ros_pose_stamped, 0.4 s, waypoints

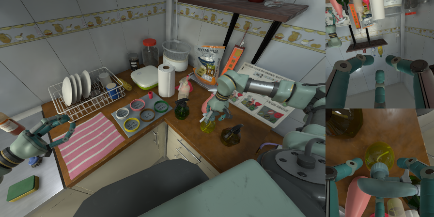R 377 -442 126, -1 0 -100, 65 76 0, 71, tips 0 -43 147, 37 22 147, -38 21 147. L 475 196 298, 50 -87 0, 80 46 -38, 26, tips 0 21 146, 18 -11 147, -18 -10 146. Base. Head -22 49. Camera 97 -30 673, 61 -25 -75, -38 -92 0
right_pose: {position: {x: 0.3774, y: -0.4421, z: 0.1257}, orientation: {x: -0.348, y: -0.937, z: 0.000, w: 0.003}}
right_gripper: {position: 0.0705}
right_thumb: {thumb_x: 0.0000, thumb_y: -0.0434, thumb_z: 0.1469}
right_index: {index_x: 0.0373, index_y: 0.0216, index_z: 0.1471}
right_middle: {middle_x: -0.0375, middle_y: 0.0215, middle_z: 0.1468}
left_pose: {position: {x: 0.4745, y: 0.1959, z: 0.2984}, orientation: {x: 0.229, y: 0.669, z: -0.465, w: 0.532}}
left_gripper: {position: 0.0259}
left_thumb: {thumb_x: 0.0000, thumb_y: 0.0212, thumb_z: 0.1462}
left_index: {index_x: 0.0178, index_y: -0.0106, index_z: 0.1465}
left_middle: {middle_x: -0.0185, middle_y: -0.0101, middle_z: 0.1464}
base: {forward: 0.0000, left: 0.0000, turn_left: 0.000}
head: {pan: -0.390, tilt: 0.850}

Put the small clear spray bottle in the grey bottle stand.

right_pose: {position: {x: 0.3773, y: -0.4420, z: 0.1258}, orientation: {x: -0.348, y: -0.937, z: 0.000, w: 0.003}}
right_gripper: {position: 0.0535}
right_thumb: {thumb_x: 0.0000, thumb_y: -0.0342, thumb_z: 0.1469}
right_index: {index_x: 0.0296, index_y: 0.0169, index_z: 0.1471}
right_middle: {middle_x: -0.0298, middle_y: 0.0172, middle_z: 0.1469}
left_pose: {position: {x: 0.4746, y: 0.1960, z: 0.2983}, orientation: {x: 0.230, y: 0.669, z: -0.465, w: 0.533}}
left_gripper: {position: 0.0261}
left_thumb: {thumb_x: 0.0000, thumb_y: 0.0213, thumb_z: 0.1462}
left_index: {index_x: 0.0175, index_y: -0.0112, index_z: 0.1467}
left_middle: {middle_x: -0.0194, middle_y: -0.0096, middle_z: 0.1463}
base: {forward: -0.0001, left: 0.0001, turn_left: 0.000}
